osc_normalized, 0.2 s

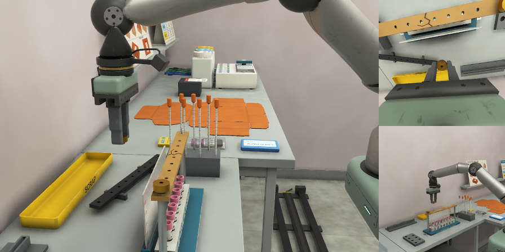R 653 195 200, 0 0 -100, 8 100 0, 25. Camera 451 895 442, 9 -95 -30, -100 -9 0

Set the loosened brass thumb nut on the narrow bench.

[0.049, 0.069, -0.128, -0.001, -0.003, -0.632, 1.00]
